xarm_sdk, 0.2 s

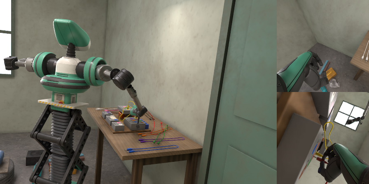R 292 -444 101, 94 -13 -32, 13 99 -2, 0, tips 19 35 106, 19 56 108, 7 45 62, -10 43 56, -22 42 50. L 430 352 278, 7 -29 -95, -97 -25 0, 10, tips 18 -29 106, 18 -64 108, 6 -43 74, -10 -40 66, -21 -39 60. Base. Camera -1290 -940 545, 94 31 -16, 32 -94 9
right.set_servo_cartesian([292.0, -444.0, 100.6, -176.2, 71.6, 176.0])
right.set_gripper_position(2)
right.move_thumb(18.7, 35.4, 106.0)
right.move_index(18.6, 55.8, 108.0)
right.move_middle(6.6, 45.4, 62.2)
right.move_ring(-10.1, 43.1, 55.7)
right.move_little(-21.9, 42.1, 50.4)
left.set_servo_cartesian([429.7, 352.5, 278.0, -180.0, -17.4, -75.6])
left.set_gripper_position(86)
left.move_thumb(17.6, -29.1, 106.4)
left.move_index(17.6, -64.4, 107.6)
left.move_middle(6.2, -43.3, 74.1)
left.move_ring(-9.6, -40.2, 66.3)
left.move_little(-21.4, -39.1, 60.0)
base.move(0.0, 0.0, 0.0)

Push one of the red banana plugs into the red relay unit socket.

right.set_servo_cartesian([292.0, -444.0, 96.9, -176.1, 71.5, 176.1])
right.set_gripper_position(0)
right.move_thumb(19.7, 45.6, 100.8)
right.move_index(21.5, 44.9, 101.0)
right.move_middle(6.6, 45.1, 62.0)
right.move_ring(-10.3, 43.0, 55.2)
right.move_little(-21.4, 42.2, 50.5)
left.set_gripper_position(89)
left.move_thumb(17.8, -29.1, 106.7)
left.move_index(17.6, -64.5, 107.7)
left.move_middle(6.1, -43.5, 73.6)
left.move_ring(-9.7, -39.9, 65.6)
left.move_little(-21.8, -39.1, 59.5)
